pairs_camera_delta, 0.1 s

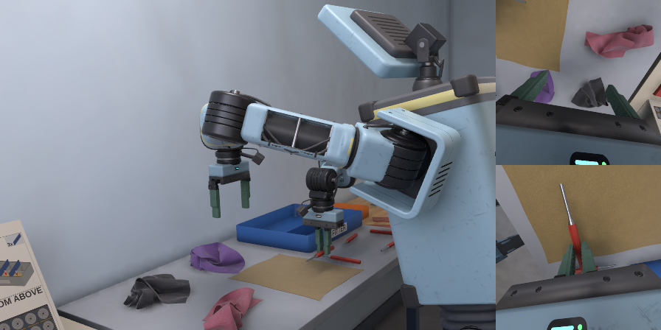R 222 248 1548, 5 99 14, -79 -5 61, 13. L -43 113 1388, 5 99 14, -61 14 -78, 110. Base. Camera 534, -5 -99 -14

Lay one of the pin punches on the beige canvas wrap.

R: position x=-21 y=+4 z=-24 rotation rx=-0.1 ry=-0.4 rz=+0.0 grip=-12 | L: position x=+0 y=+0 z=+0 | base forward=+0 left=+0 turn_left=+0.0
